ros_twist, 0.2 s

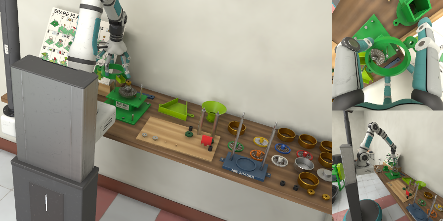R 531 82 194, 0 0 -100, 100 -4 0, 105, tips 0 -61 147, 97 -31 142, 36 49 147, -36 48 146, -95 -31 143. Base. Camera -1106 -655 1119, 82 22 -53, 34 -93 13

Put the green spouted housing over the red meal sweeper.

twist: {linear: {x: 0.024, y: -0.226, z: 0.009}, angular: {x: 0.00, y: 0.01, z: -0.02}}
gripper: {position: 0.090}
thumb: {thumb_x: 0.000, thumb_y: 0.000, thumb_z: 0.000}
index: {index_x: 0.000, index_y: 0.000, index_z: 0.000}
middle: {middle_x: 0.000, middle_y: 0.000, middle_z: 0.000}
ring: {ring_x: 0.000, ring_y: 0.000, ring_z: 0.000}
little: {little_x: 0.000, little_y: 0.000, little_z: 0.000}
cmd_vel: {linear: {x: 0.000, y: 0.000}, angular: {z: 0.00}}
